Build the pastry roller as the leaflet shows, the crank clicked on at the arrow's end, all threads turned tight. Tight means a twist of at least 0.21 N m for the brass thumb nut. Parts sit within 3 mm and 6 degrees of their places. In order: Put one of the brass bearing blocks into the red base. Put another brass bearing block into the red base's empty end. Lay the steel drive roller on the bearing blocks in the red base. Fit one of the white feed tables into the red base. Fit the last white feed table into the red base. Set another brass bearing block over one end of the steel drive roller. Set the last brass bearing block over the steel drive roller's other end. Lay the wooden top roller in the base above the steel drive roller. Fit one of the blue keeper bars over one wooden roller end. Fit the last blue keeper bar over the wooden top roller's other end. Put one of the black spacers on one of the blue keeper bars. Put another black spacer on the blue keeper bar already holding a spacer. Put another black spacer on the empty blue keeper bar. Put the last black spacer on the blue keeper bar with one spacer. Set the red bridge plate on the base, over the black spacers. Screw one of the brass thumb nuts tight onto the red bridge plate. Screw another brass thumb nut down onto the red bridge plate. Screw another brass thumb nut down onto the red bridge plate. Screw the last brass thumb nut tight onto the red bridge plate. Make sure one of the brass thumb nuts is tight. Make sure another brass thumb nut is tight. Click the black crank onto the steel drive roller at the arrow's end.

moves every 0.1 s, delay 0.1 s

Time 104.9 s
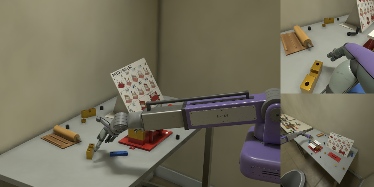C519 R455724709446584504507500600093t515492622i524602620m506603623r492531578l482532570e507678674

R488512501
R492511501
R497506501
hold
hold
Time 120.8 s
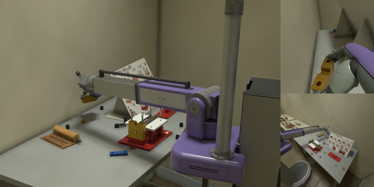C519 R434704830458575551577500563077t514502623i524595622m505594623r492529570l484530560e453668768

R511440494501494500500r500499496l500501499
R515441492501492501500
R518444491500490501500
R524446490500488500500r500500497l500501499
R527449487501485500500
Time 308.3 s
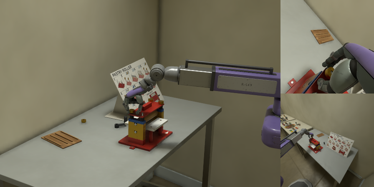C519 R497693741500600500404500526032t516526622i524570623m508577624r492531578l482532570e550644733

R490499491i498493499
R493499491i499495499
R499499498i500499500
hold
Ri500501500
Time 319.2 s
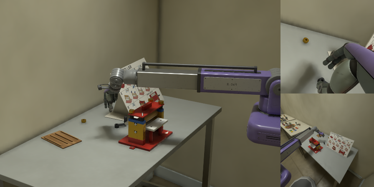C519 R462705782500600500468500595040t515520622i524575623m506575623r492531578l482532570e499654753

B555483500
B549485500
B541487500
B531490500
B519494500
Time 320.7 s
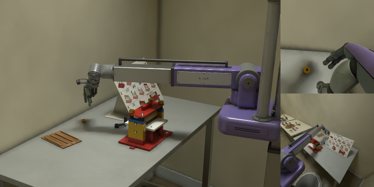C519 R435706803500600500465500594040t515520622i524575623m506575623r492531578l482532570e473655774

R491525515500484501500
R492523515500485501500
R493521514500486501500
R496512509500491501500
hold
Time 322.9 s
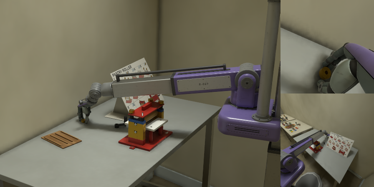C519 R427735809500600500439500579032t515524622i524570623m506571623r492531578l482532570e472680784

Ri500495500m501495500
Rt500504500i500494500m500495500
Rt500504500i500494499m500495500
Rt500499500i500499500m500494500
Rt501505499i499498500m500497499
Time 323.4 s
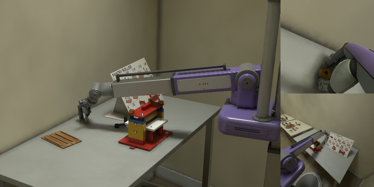C519 R427735809500600500439500579022t515527622i524564623m506565623r492531578l482532570e472680784

Rt502515495i498494499m499494497r500499496l501500498
Rt502524491i498489497m499491495l502499496
R502492499500499500500i498489497m499490495r500499496
R504479496500497500500t502523492i498487497m500489496r500499496l502499496
R509470489500493500500t502518494i499489497m500490496r500499496l501499496
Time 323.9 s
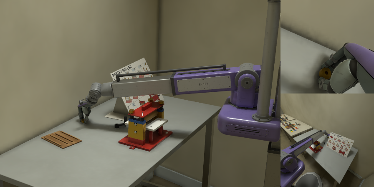C519 R427734809500600500438500579019t515529621i524563623m506564623r492530575l483531567e472679783

R514468481500488500500t502515496i499491498m500491497r500499496l501499496
R518469475500485500500t502518494i499491498m499490496r500499496l501499496
R520471471500483500500t503521493i498491498m499489496r500499496l501500497
R521472470500481500500t503524491i498490497m499489495r500499496
R521472470500481500500r500499496l500500498
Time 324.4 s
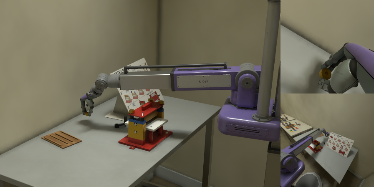C519 R434719799500600500423500564019t514528622i524561623m506563623r492529570l484530561e482666778

R517478477499485500500r500499496l500501498
R509487488499492500500i498489497r500500496
hold
hold
hold
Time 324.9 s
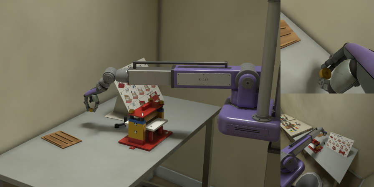C519 R440711789500600500412500547018t514529622i524562623m505563623r492528566l483531557e491659774

Rt503522492m500488495r500501498 B499499500
B492495500
B479488500
B465480500
B457475500
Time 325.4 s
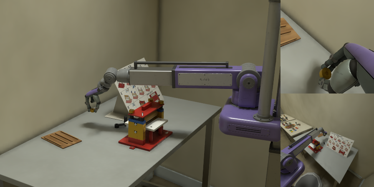C519 R444712790500600500412500547019t514529622i524562623m506563623r492529565l483531557e496659775

B455474500
Rt503516495i499492498m500492497r499500498l501500500 B459477500
B470483500
B484490500
Rt502516495i498492498
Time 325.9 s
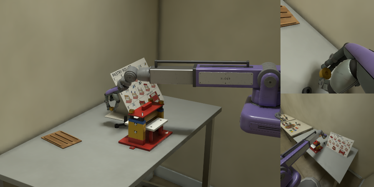C519 R469710794500600500412500547019t515528622i524562623m506563623r492529564l483531557e519659779

hold
hold
hold
hold
hold
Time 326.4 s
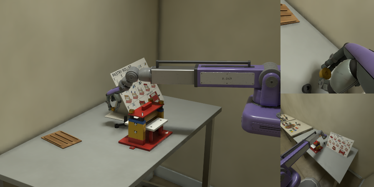C519 R469711794500600500412500547019t515528622i524562623m506563623r492529564l483531556e520659780

hold
R510487487500492500500
R519475474500484500500
R524467467500480500500
R524467467500479500500t502519494i499491498m500491497l500500501
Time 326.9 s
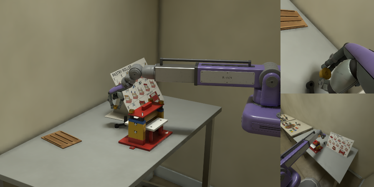C519 R474705788500600500406500534019t515528622i524562623m506563623r492529564l483531556e524655777

R523467467499479500500t502521492i498489497m500490496
R523468467499479500500t503523491i498488497m500488495
R523469466499479500500
R523471467499479500500
R523474467499479500500
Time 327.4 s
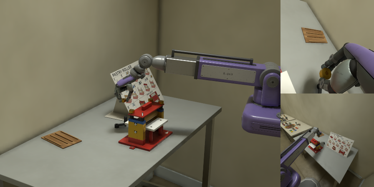C519 R485689770500600500400500498018t514529622i524561623m507564623r492529564l483531557e536642771

R523477467500480500500
R523482466500480499500
R523486467499479499500
R523491467499479500500
R523496467499479500500
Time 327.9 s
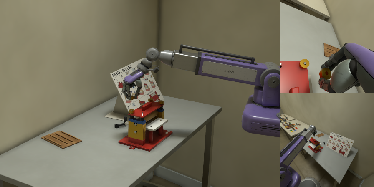C519 R496680753500600501407500463018t514529622i524561623m507564623r492529564l483531557e544634765

R523504467499479499500
R523512468499480499500
R521518471499482500500
R517520476499485500500
R510514486500491500500
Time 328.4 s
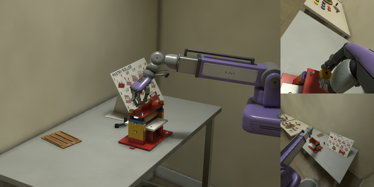C519 R506685737500600500425500434018t514529622i524561623m507564623r492529564l483531557e550637757

hold
Rt504519493i498491498m499489496l501500500
R501499502499500499500t504516495i499493498m499491497
hold
hold
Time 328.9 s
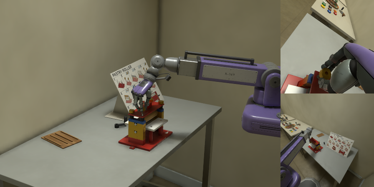C519 R508688735500600500429500430019t515528622i524562623m506563623r492529564l483531556e550640755

R502501500
R502503500
R501505500
R501507501
R501508501
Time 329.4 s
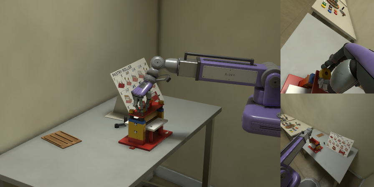C519 R508690734501600500429500430019t515528622i524561623m506563623r492529564l483531556e550641755

R501508501
hold
Rt501517494m500492497
Rt502519493i498492498m500491496
Rt501517494i498493498m500492496
R501500501
Rt501508498i500496499m500496499r500500499
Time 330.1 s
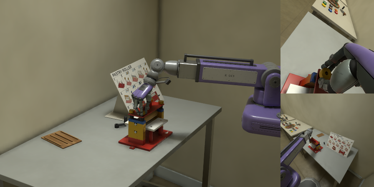C519 R508693734500600500429500430019t515528622i524562623m506563623r492529564l483531556e550644755

R502499501t500499500i501499500m500500501r500500501l500500501
R502498502i501500500r499500500l499500500
Rt500499500m500500499r500500499l501500500
R495499502t500499500i499500500m500500499r500500499l501500500
R484499504t500498500i499500500m500501499l501500500
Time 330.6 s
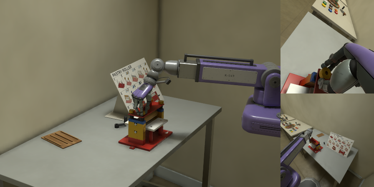C519 R508692735500600500429500430023t515527622i525564623m506565624r492528564l482531556e550644756

R489499498t500496500i499504500m500504500
R510499483t500497499i500504500
R527499481i500503500
R531499495t504504499
R514499517t502504500i500501500m500501500r500500503l500500502
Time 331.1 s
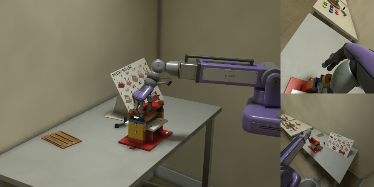C519 R510693730500600500429500430033t514520622i524567623m506569623r492529564l483531556e551644752

R487499533t501504501i500503500r500499505l500499505
R471500527t500504501r500501509l500500509
R472500506t500503500m499492498
R490499484i498494499l500501505
R514499470m500499500r499501502l500502504
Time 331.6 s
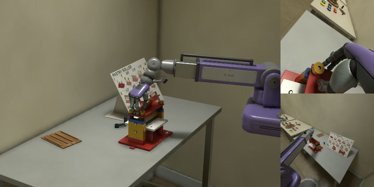C519 R503693737501600500429500430030t515525622i524571623m506570623r492529573l482530564e546644759

R529499477500500501500i500499500r499501502l500502504
R532499495m500501500r500501502l500501502
R513499516t504506499r500501502l500501502
R486499533t501502500l500500502
R471500527r500501501
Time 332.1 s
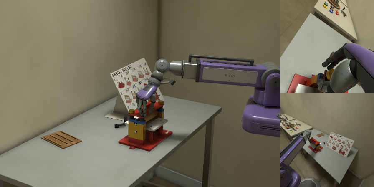C519 R512692734500600500429500430031t515525622i524569623m507574624r492531576l482532568e555644754

R473500506m499492499r500500501
R490500484m500497500l500500502
R513499470m500499500
R528499477
R531499495
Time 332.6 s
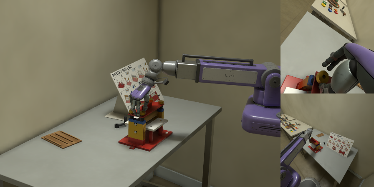C519 R507693732500600500429500430035t509519623i524569623m506569623r492531578l482532570e548644754

R514499516t504506499
R487499533t501502500
R471500527
R471500506t499500500
R490500484
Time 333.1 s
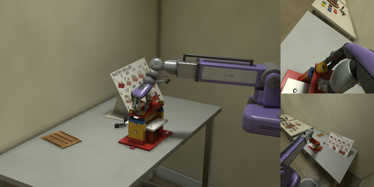C519 R505693739500600500429500430030t516526622i524572624m507570623r492531578l482532570e549644759

R514499470
R529499477t500499500
R531499495t508505500
R513499517t505506499
R487499533t501502500
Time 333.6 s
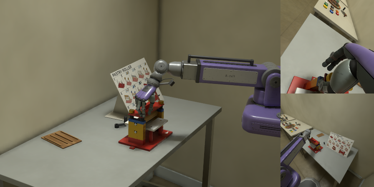C519 R513693731500600500429500430030t515525622i524569623m506569623r492531578l482532570e554644752

R471499527
R472500506
R490500484
R514499470
R529499477
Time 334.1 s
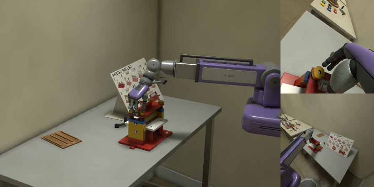C519 R504693735500600500429500430030t512524622i524570623m506569623r492531578l482532570e546644757

R531499495t507506499
R514499516t505506499
R487499533t501501500
R471499527
R471500506
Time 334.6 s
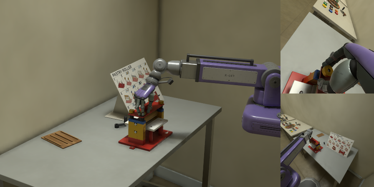C519 R509693737500600500429500430033t516526622i525574624m507574624r492531578l482532570e553644757

R490500484
R514499470
R529499477
R531499495t507506499
R513499517t504506499
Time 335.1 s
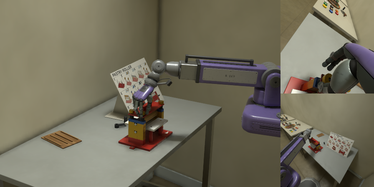C519 R510693730500600500429500430031t514523623i524569623m506569623r492531578l482532570e551644752

R486499533
R471499527t500501500
R472500506t499500500
R490500484
R514499470
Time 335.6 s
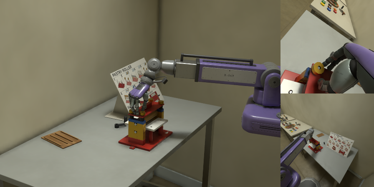C519 R503693737500600500429500430028t515526622i524570623m507570623r492531578l482532570e547644759

R529498477
R531499495t508505500
R513499516t505506499
R487499533t501502500
R471499527
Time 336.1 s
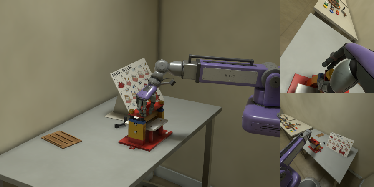C519 R512693734500600500429500430031t516526622i524569623m507574624r492531578l482532570e555644754

R472500506t499500500
R490500484
R513499470
R528499478
R531499495t508505500
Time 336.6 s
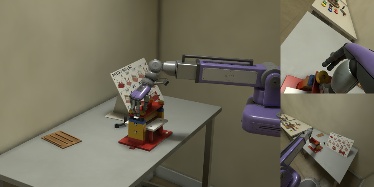C519 R507693732500600500429500430036t508519622i524569623m506569623r492531578l482532570e548644754

R514499516t506506499
R487499533t502502500
R477500525
R489500502t499500500
R502499487
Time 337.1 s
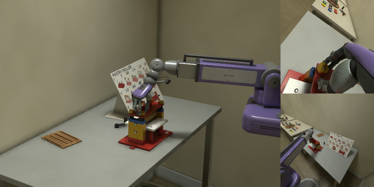C519 R507693738500600499429500430031t516526622i525575624m507570623r492531578l482532570e550644759

R505499489i499495499
Ri500499500
hold
Ri500501500
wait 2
R499498501
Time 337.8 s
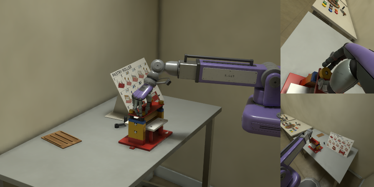C519 R508693735500600500429500430028t515526622i524569623m506569623r492531578l482532570e550644756

R489498503
R483499503
R498500491
R520499479
R531498487t503505499
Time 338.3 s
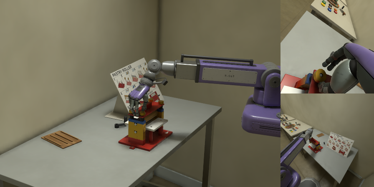C519 R505693733500600500429500430034t509520622i524569623m506569623r492531578l482532570e547644755

R526499505t507509499
R501500526t502504500
R477500533t501500500
R469500518
R480500494m499495499
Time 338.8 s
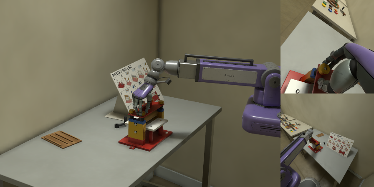C519 R507693739500600500429500430031t516526622i525575623m507571623r492531578l482532570e551644758

R503499474m500499500
R523499471
R531498485t503502500
R525499505t507508500
R500499526t502503500
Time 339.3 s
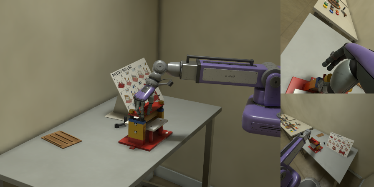C519 R512693731500600500429500430030t514524622i524570623m507569623r492531578l482532570e553644752

R477500533t500501500
R469500518
R479500495
R502499475i499497500
R523499471i500499500
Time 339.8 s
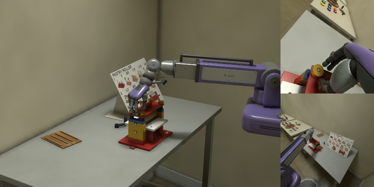C519 R503694736500600500429500430029t515526622i524570623m507570623r492531578l482532570e546644758

R531498486
R525499505t508508499
R500499526
R477499533t501501500
R469500518
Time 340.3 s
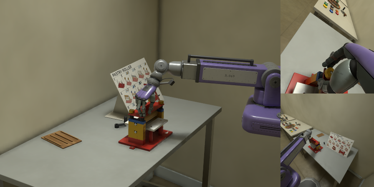C519 R510693736500600500429500430031t516526622i524570623m508576625r492531578l482532570e554645755

R479500495t499499500m499495498
R502499475m500499499
R523499471
R531499486
R526499505t510508500
